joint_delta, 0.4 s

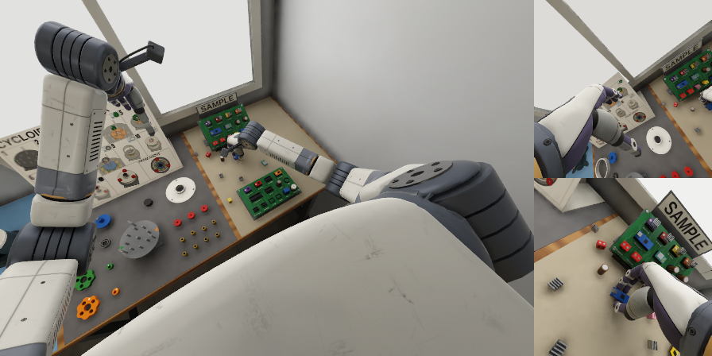R joints 25 26 -34 82 21 -56 23, 612 -207 15, 0 0 -100, 99 12 0, 23, tips 15 28 125, 24 66 126, 6 66 125, -10 40 66, -21 39 60. L joints 58 4 -39 95 17 -108 42, 610 19 335, 0 0 -100, -100 0 0, 96, tips 15 12 123, 21 -106 124, 4 -106 125, -13 -107 122, -28 -104 102. Torso joints 794. Base. Camera 107 -36 690, 44 -27 -86, -53 -85 0

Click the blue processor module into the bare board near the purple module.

R500500500500500500500478t500504500i500491500m500494500r500500499l500500500
